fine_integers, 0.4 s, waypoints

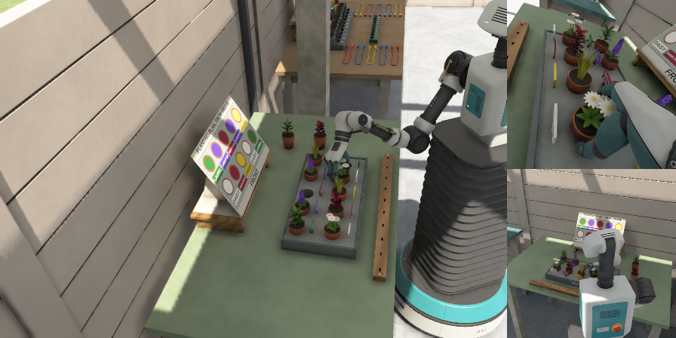R 557 -78 22, -8 28 -96, 86 50 8, 63, tips 13 5 124, 24 84 125, 6 83 125, -10 43 56, -22 42 51. Base. Camera 1144 1205 1161, -14 -78 -61, -96 25 -9
55718,-7845,2206,-14470,-25311,-3094,6280,1343,544,12443,2383,8371,12534,640,8277,12542,-1046,4260,5569,-2213,4204,5094,0,0,0

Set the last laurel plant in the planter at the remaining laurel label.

56071,-9314,5177,-14579,-25249,-3108,6868,1443,340,12443,2383,8771,12534,640,8778,12542,-1046,4106,6146,-2163,4054,5394,6,-7,-2
